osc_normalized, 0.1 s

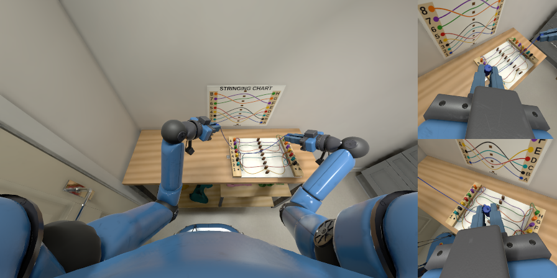R 513 -391 1067, 65 50 -58, 61 -79 -1, 14. L 507 -33 1152, 58 -61 -54, -72 -69 1, 14. Base. Camera 105 -1 1597, 60 -1 -80, -1 -100 0

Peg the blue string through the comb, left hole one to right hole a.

[-0.009, -0.180, -0.015, -0.004, -0.001, -0.015, 1.00, -0.011, -0.082, -0.102, 0.014, 0.006, 0.006, 1.00, 0.000, 0.000, 0.000]
